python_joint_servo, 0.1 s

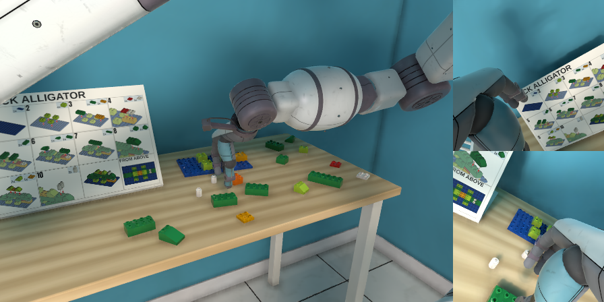R joints 52 26 -83 111 6 -95 96, 536 28 812, 5 -1 -100, 96 -28 5, 48, tips 21 24 153, 30 93 154, 6 92 154. L joints 33 53 -3 112 50 -89 20, 637 451 1132, 0 0 -100, -100 0 0, 119, tips 21 14 152, 30 -130 154, 6 -130 154. Torso joints 560. Base. Camera -151 461 1199, 78 -50 -37, -53 -85 1
right.servo_j([0.905, 0.460, -1.454, 1.930, 0.107, -1.655, 1.678])
right.gripper.move(0.048)
right.move_thumb(0.021, 0.024, 0.153)
right.move_index(0.030, 0.093, 0.154)
right.move_middle(0.006, 0.092, 0.154)
left.servo_j([0.577, 0.931, -0.057, 1.960, 0.877, -1.547, 0.343])
left.gripper.move(0.119)
left.move_thumb(0.021, 0.014, 0.152)
left.move_index(0.030, -0.130, 0.154)
left.move_middle(0.006, -0.130, 0.154)
torso.move(0.560)
base.move(0.000, 0.000, 0.000)

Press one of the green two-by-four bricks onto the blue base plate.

right.servo_j([0.882, 0.431, -1.469, 1.918, 0.087, -1.670, 1.694])
right.move_thumb(0.021, 0.023, 0.153)
right.move_middle(0.006, 0.093, 0.154)
left.servo_j([0.576, 0.929, -0.059, 1.959, 0.875, -1.547, 0.343])
